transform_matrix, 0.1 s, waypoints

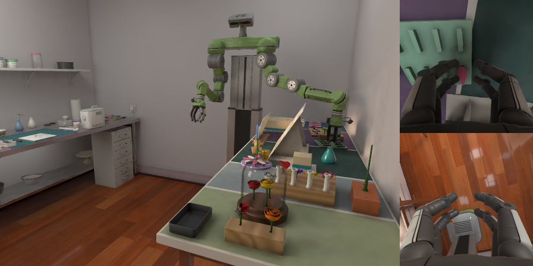R 421 -197 115, 37 0 -93, -20 -98 -8, 31, tips 18 -24 146, 18 23 147, -18 23 147, -18 -23 147. L 357 682 50, 1 -5 -100, 98 18 0, 27, tips 18 21 146, 18 -22 147, -18 -22 147, -18 22 147. Base. Camera 2088 628 437, -88 -42 -22, -43 90 1
right matrix: 0.907 -0.196 0.372 0.421 -0.211 -0.977 -0.001 -0.197 0.364 -0.077 -0.928 0.115; gripper: 0.031; thumb: 0.018 -0.024 0.146; index: 0.018 0.023 0.147; middle: -0.018 0.023 0.147; ring: -0.018 -0.023 0.147
left matrix: -0.182 0.983 0.010 0.357 0.982 0.182 -0.050 0.682 -0.051 0.000 -0.999 0.050; gripper: 0.027; thumb: 0.018 0.021 0.146; index: 0.018 -0.022 0.147; middle: -0.018 -0.022 0.147; ring: -0.018 0.022 0.147
base: 0.000 0.000 0.000

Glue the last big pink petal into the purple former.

right matrix: 0.907 -0.196 0.372 0.421 -0.211 -0.977 0.000 -0.198 0.364 -0.078 -0.928 0.115; gripper: 0.032; index: 0.018 0.024 0.147; middle: -0.018 0.024 0.147; ring: -0.018 -0.024 0.147
left matrix: -0.219 0.976 0.009 0.351 0.974 0.219 -0.052 0.683 -0.053 -0.002 -0.999 0.042; thumb: 0.018 0.022 0.147; ring: -0.018 0.022 0.146
base: -0.001 0.000 0.000
